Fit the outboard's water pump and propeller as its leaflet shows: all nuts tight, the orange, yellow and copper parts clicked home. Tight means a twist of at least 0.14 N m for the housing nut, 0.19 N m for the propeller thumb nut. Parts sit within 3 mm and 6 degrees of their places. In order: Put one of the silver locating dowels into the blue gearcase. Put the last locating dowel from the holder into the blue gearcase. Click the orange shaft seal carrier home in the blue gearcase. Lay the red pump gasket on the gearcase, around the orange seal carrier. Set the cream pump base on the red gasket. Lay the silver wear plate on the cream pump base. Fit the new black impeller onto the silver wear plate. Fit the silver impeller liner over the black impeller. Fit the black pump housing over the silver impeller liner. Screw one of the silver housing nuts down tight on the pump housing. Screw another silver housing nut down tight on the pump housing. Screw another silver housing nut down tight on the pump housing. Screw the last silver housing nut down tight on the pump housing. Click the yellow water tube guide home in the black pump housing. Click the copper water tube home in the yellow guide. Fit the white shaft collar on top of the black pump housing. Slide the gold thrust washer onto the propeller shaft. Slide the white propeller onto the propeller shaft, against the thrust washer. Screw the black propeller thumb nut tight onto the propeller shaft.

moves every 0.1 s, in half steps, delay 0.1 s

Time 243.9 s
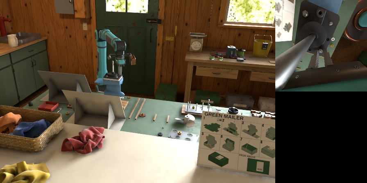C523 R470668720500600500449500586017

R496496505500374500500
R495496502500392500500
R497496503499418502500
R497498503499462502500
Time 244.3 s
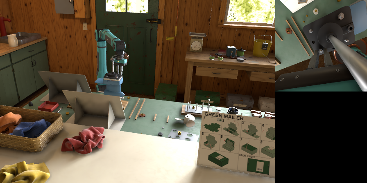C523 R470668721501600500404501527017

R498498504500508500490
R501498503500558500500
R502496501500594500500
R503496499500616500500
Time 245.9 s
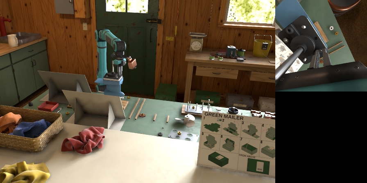C523 R470668719500600500554500584012

R498496504500486500500
R498496505500466500510
R499496506500430500505
R499498506500398500500
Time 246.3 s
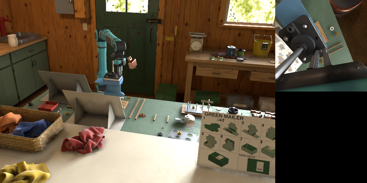C523 R470668719500600500542500591022

R499500506500378500500
R497498507500378500500
R498496505500404500500
R498496504500440500500
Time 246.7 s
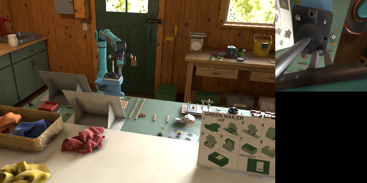C523 R470668720500600500468500595017

R499498502500484500500
R499498502500522500490
R499498502500566500500
R498498499500602500500
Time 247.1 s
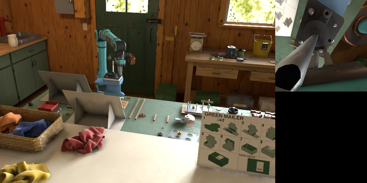C523 R470668720500600500462500593013

R498498499500622500500
R498498499500624500500
R497496501500598500500
R497496501498566499500
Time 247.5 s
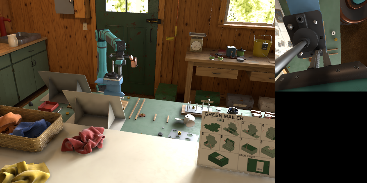C523 R470668719500600500534500594013

R497496503498534499500
hold
hold
hold
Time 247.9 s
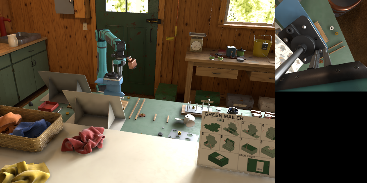C523 R470668719500600500553500585013

R498498504500502500510
R498498504500502500504
R498492504
R499482502
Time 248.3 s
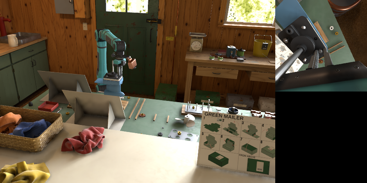C523 R470668719500600500553500584017

R499472502
R499462502
R498462504
R499470502
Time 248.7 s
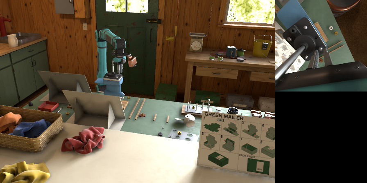C523 R470662719500600500554500584017

R497482501
R497490501
hold
hold
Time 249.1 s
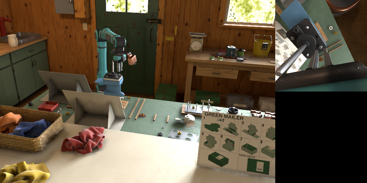C523 R470660719500600500554500584017

hold
B500502500
B500508500
B500517500
B500527500
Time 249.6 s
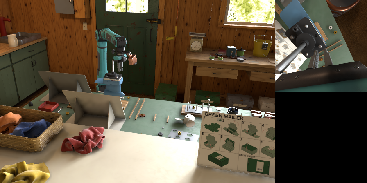C523 R473660718500600500554500584017

B500535500
B500543500
R501498503 B500550500
B500556499
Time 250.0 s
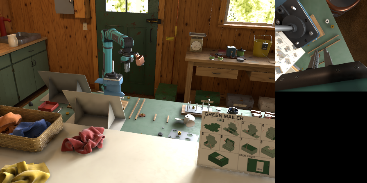C523 R491660714500600500554500584017

B499561499
B499565500
B500568500
B500570500
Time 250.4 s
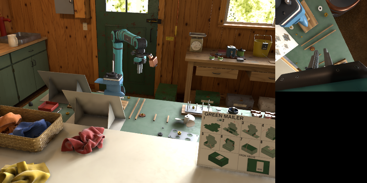C523 R518660709500600500554500584017

B500571500
B500570500
B500567500
B499564500
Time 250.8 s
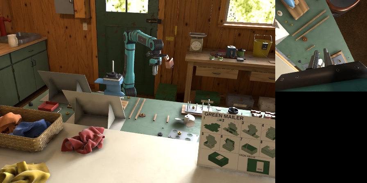C523 R547660702500600500554500584017

B499560500
B500555500
B500548500
B500540500
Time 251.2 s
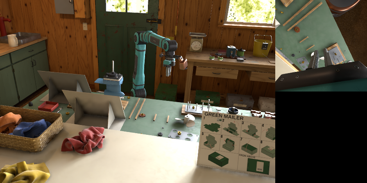C523 R571660696500600500554500584017

B500532500
B500524500
B500516500
hold
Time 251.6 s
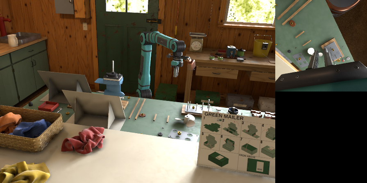C523 R581660694500600500554500584017

hold
hold
hold
hold
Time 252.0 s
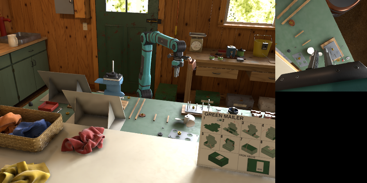C523 R581660694500600500554500584017

R495504496500500500508
R492512488
R486526472500502500500
R481540459
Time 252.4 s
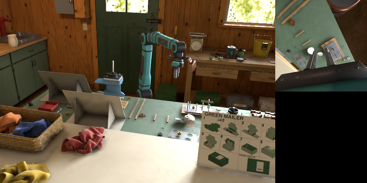C523 R580662692500600500554500584025

R473556442500504500500
R470568430500504500500
R467576422500506500500
R468578420
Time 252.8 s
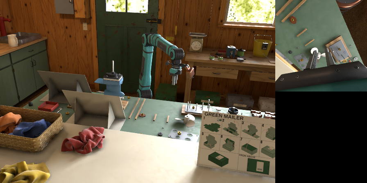C523 R575675679500600501556500583025

R466578419498504499500
R466578419498504499500
R466576419497506501500
R466578419497506501500
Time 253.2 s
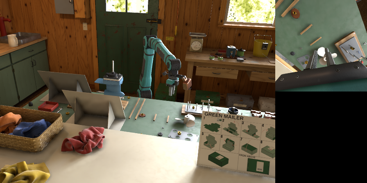C523 R569690663500600500559500581025

R466578419
R466578419500504500500
R466576419500504500500
R467576422500506500500
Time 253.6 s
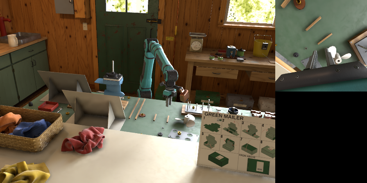C523 R563705648500600501561499579025

R469572427
R471566432498504499500
R476556441
R478548451497504501500
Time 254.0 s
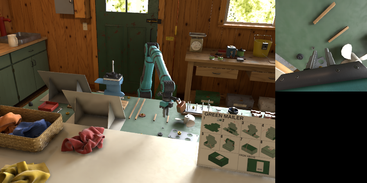C523 R557719634501600501564499577025

R482536461
R485530469
R490518478
R493512486
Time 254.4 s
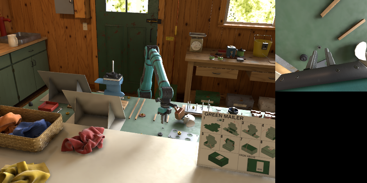C523 R555725628500600500565500576025

hold
hold
hold
R499506502500502500500
R499516502
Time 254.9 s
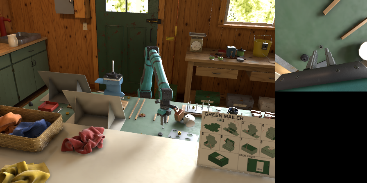C523 R554726627500600500565500576025

R499530502500504500500
R497536501500504500500
R497534501
R499526502
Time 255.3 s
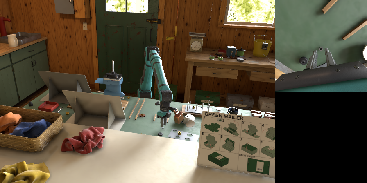C523 R554732627500600500566500575025

R499512502
hold
hold
R499496502500500500481
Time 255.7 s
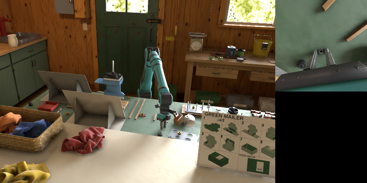C523 R554735626500600500566500575025

hold
hold
hold
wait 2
R499488502
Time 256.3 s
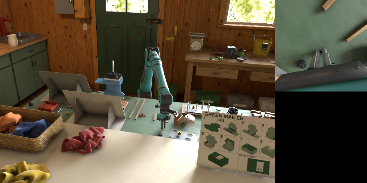C523 R554735627500600500566500575012

R496476505
R484462515501500498500
R468450527502498496500
R448440542503496497500
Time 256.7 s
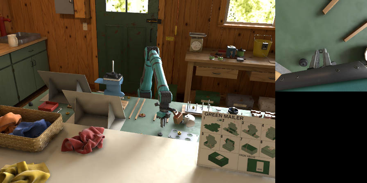C523 R552729629500600501566499575012

R434432554503494497500
R426428561505492498500
R423428564505492498500
R422428566505492498500
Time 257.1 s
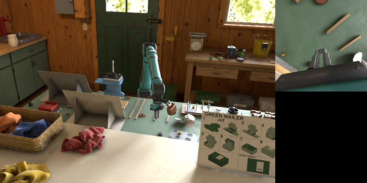C523 R539717639502600503562496578012

R424428567503492497500
R425428569503490497500
R425428569503488499500
R425426569502488501500
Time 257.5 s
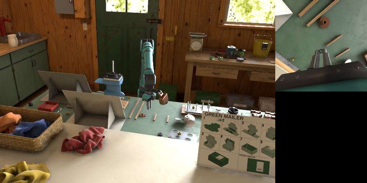C523 R525704652504600505557494582012

R425428569502488501500
R427428570499488502500
R427428570499486502500
R430428572498484504500
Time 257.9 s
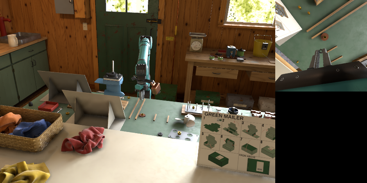C523 R512691665503600505550494586012

R429428571498484504500
R428430573498484505500
R425432574497484503500
R423438573497484503500
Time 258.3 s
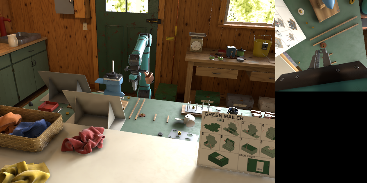C523 R498678678501600503541497591012

R420440571497484503500
R418444570498484504500
R417446568499486502500
R422454561499488502500
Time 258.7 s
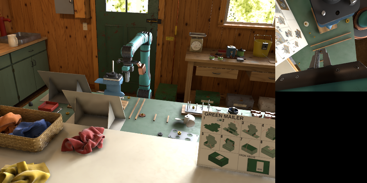C523 R483667691500600501531499595012

R427460555500490500500
R435466547500490500500
R443472540500492500500
R456478530499494502500
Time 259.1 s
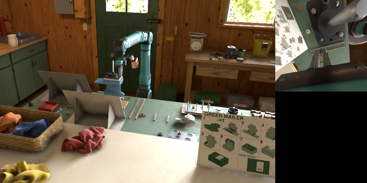C523 R471661701500600500525500597012

R467482525499496502500
R479490517
R489496510500498500500
R498502505
